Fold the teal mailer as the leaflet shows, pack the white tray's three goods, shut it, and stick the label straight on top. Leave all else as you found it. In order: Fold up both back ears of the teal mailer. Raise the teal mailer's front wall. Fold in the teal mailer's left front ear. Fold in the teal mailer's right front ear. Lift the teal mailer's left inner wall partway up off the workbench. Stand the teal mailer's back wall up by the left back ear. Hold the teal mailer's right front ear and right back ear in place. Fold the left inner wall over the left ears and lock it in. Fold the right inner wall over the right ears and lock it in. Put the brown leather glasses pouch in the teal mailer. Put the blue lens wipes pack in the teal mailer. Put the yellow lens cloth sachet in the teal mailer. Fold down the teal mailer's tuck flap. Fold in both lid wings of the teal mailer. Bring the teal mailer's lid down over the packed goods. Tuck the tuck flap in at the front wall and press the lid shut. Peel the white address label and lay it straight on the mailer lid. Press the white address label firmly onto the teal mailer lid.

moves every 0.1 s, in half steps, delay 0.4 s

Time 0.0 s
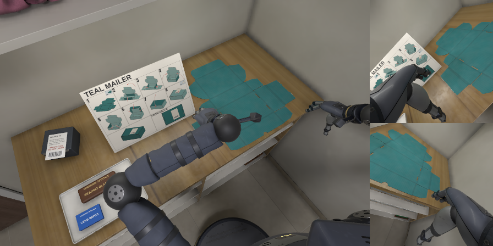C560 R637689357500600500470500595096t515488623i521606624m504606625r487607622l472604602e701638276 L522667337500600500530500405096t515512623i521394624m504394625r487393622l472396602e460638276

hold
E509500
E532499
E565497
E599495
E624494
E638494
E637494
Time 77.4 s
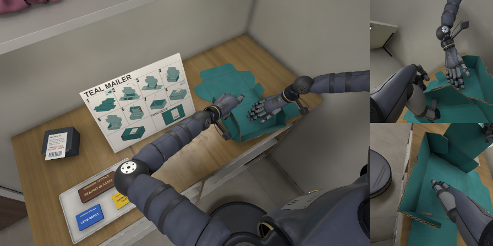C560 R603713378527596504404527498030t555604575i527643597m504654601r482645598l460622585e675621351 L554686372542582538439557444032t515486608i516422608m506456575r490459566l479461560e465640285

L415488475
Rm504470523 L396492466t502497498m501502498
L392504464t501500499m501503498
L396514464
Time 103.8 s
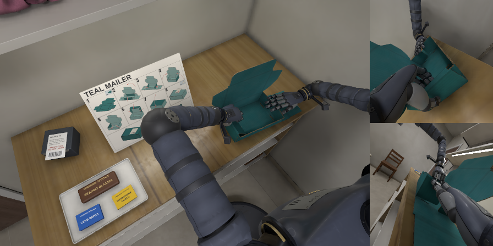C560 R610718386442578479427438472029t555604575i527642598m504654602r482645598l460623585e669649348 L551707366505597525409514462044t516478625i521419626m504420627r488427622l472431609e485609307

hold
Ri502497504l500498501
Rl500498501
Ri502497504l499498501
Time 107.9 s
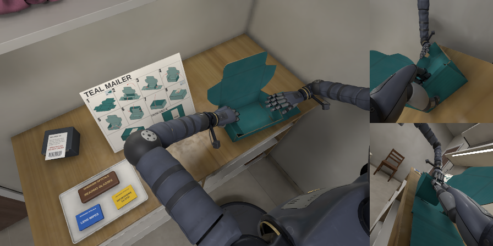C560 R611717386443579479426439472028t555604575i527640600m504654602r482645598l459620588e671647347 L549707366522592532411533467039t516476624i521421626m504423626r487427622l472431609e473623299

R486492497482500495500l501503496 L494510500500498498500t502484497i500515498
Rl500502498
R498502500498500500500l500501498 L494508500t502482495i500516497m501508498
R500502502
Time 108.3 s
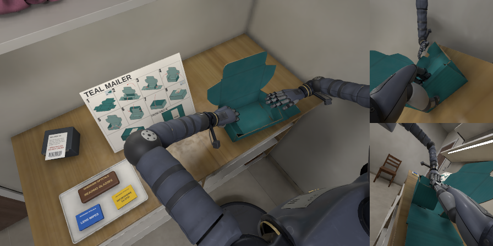C560 R610712385446577467423439483028t555604575i527641600m504654602r482645598l460619590e671646349 L548707366522592532411532467039t516476624i521421626m504423626r487427622l472431609e473623299

Rl500501498 Lt502481495i499518497r500503499
Rl500502498 Lt502480495m500509498
R498500500 Lt502479494i499518497
Lt502478493i499519496
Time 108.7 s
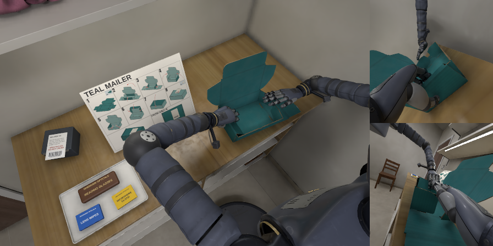C560 R608711385448576461422439488029t555604575i527641600m504654602r482645598l460623585e669646349 L548707366522592532412533467038t516475624i522421626m504423627r487427622l472431609e473623298

R502492496502508502500l499501498 Lt503477493m500510497
R507478488504522504500 Lt503476492i499520496
R511466483504532504500 Lt503475492i499521496
R511462481504536502500l500501499
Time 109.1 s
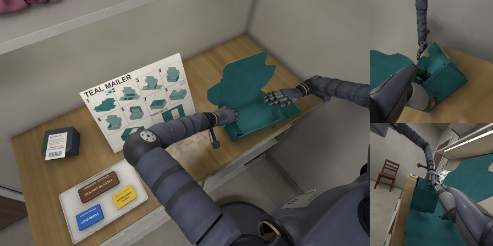C560 R608711385447575461422439488029t555604575i527641600m504654602r482645598l460623586e669646349 L548707366522592532412533467037t516475624i521422626m504423626r487427621l472431609e473623298

R509462480504538500500 Lt503473491i499522495m500511497r501504499
R507464482504536498500l500502498
R505470484502534494500l500502498 Lt503471490i499523495
R503476488500534492500 Lt504470489
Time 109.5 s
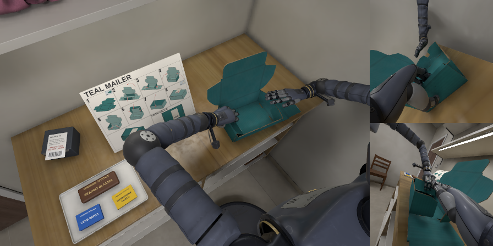C560 R609707383441575470422438497029t555604575i527641600m504654602r482645598l460622587e680641344 L548707366522592532412533467036t516474624i521422626m504424626r487427621l472431609e473623298

R501480490499536490500
R500482492499534488500 Lt504468488i499525494m501512497
R500482492499532486500l500499500
R500480492499532484500 Lt504467487i499526494m501513497
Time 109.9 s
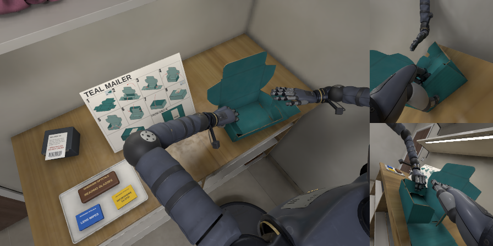C560 R611699380437577489422439517029t555604575i527641600m504654602r482645598l460624585e695632332 L548707366522592532412533467036t516474624i521422626m503424626r488428621l472431609e473623298

R500480492499532482500l500499501 Lt504466486
R500480494499532480500 Lt504465485i499527493m500513496r500505499
R496480496499532482500 Lt505464485m500514496
R490480499501532482500 Lt505463484i499528493
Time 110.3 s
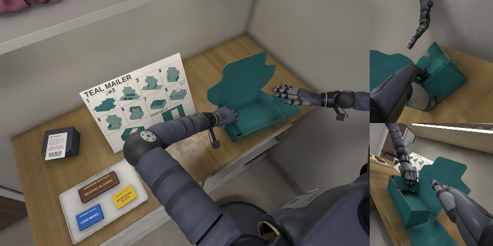C560 R612695378444582504424447538029t555604575i527641600m504654602r482645598l460624584e703625323 L548707366522592532412533467036t516473624i521422626m504424626r488428621l472431609e473623298

R486486501499530480500
R484494503495530480500 Lt505462483i499529492
R482500503493532482500
R482500505493532484500
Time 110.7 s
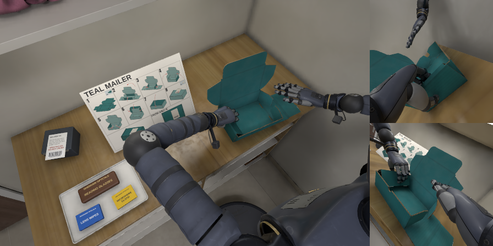C560 R612691377458589515429457556029t555604575i527641600m504654602r482645598l460623585e706621316 L548707366522592532412533467035t516473624i521422626m504424626r487428621l472431609e473623298

R482500505493532484500
R482500505491532485500
R484500505489532487500
R484500507487532489500
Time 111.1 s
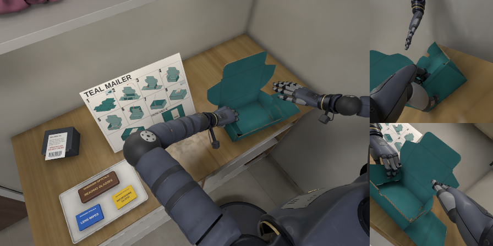C560 R609689377475595520439469573029t555604575i527641600m504654602r482645598l460623585e705622319 L548707366522592532412533467035t516473624i520422626m503424626r487428621l472431609e473623298

R488500505488524491500
R494500502494512496500
hold
hold
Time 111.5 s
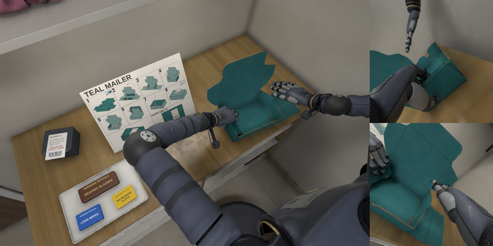C560 R606689378490598517456480588029t555604575i527641600m504654602r482645598l460623585e699627328 L548707366522592532412533467035t516473624i520422626m503424626r487428621l472431609e473623298

hold
R500502502
hold
R500500498
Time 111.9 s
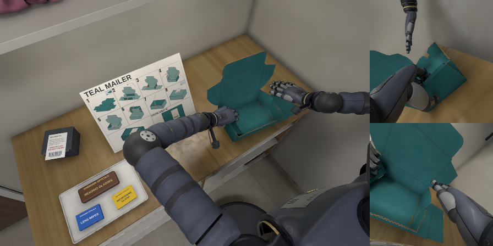C560 R605689378495599513466486593029t555604575i527641600m504654602r482645598l460623585e694630333 L548707366522592532412533467035t516473623i520422626m503424626r487428621l472431609e473623298

R500498496
hold
R500500500
hold
hold
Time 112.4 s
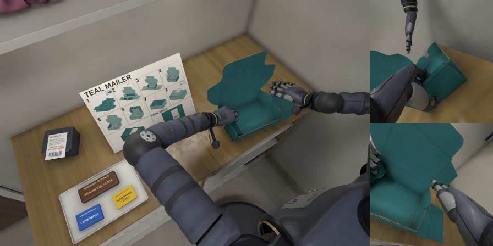C560 R605689378495599513466486593029t555604575i527641600m504654602r482645598l460623585e695630333 L548707366522592532412533467035t516473624i520422626m503424626r487428621l472431609e473623298

Rt503499500i499500500
Rt522482507i498497502m500497502
Rt530450523i497496503m500490505r502497502l501500500
Rt513417537i496491505m500485506r503494503l504501499
Rt472397534i496494502m500485503r505489505l507502499
Rt437404513i498497500m500487501r504493503l508501499
